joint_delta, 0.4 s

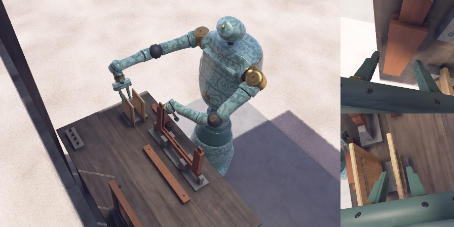R joints 71 28 -51 43 122 -108 -49, 604 -254 1023, 0 52 -85, 100 0 0, 36. L joints 55 3 -84 73 82 -64 -9, 400 -135 865, -2 -50 -86, 100 -3 0, 66. Torso joints 417. Base. Camera 1158 961 2388, -40 -53 -75, -83 56 4

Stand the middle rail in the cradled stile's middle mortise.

R492492500496489514492464 L479456499419487534451500 B500500500
